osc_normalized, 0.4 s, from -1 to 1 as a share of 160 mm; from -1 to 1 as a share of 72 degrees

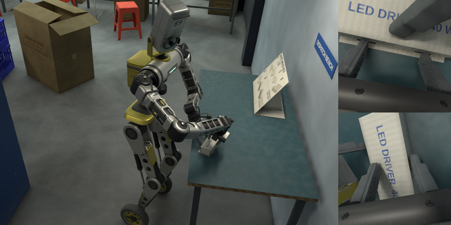R 397 -18 50, -26 36 -90, 95 -5 -30, 47. L 338 -17 23, 50 -3 -87, -5 -100 0, 76. Base. Camera 756 -1457 1257, -33 74 -58, 90 44 5

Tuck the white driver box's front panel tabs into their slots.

[0.000, -0.001, 0.015, 0.000, 0.000, 0.000, 0.17, -0.124, 0.006, 0.008, 0.000, 0.000, 0.000, -0.38, 0.000, 0.000, 0.000]
